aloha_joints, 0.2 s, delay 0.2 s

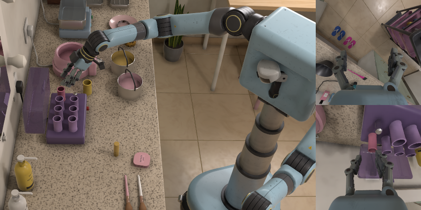R joints 18 60 79 43 -67 22, 525 -692 969, 50 -33 -80, 50 86 -4, 39. L joints 53 0 64 0 -116 0, 615 241 955, 0 0 -100, 0 100 0, 104. Torso joints 464. Camera 1407 429 2338, -56 -40 -73, -66 75 9
[0.931, 0.001, 1.114, 0.002, -2.017, 0.001, 1.00, 0.306, 1.054, 1.387, 0.745, -1.164, 0.384, 0.38, 0.464]

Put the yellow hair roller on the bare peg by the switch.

[0.931, 0.000, 1.114, 0.001, -2.017, 0.001, 1.00, 0.196, 1.184, 1.366, 1.060, -1.144, 0.063, 0.38, 0.464]
